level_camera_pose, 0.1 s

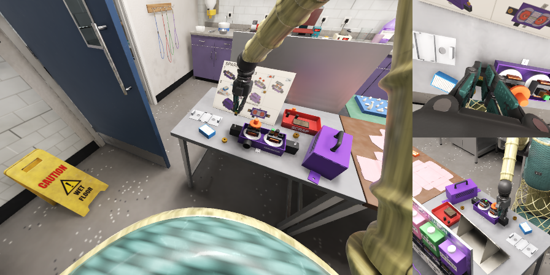R 170 423 619, 0 100 0, 85 0 -53, 13. Base. Camera 1363, 0 73 69, 100 0 0
R543606405500600500585500447013 B500500500

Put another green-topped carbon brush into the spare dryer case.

R552598398500600499568499427006
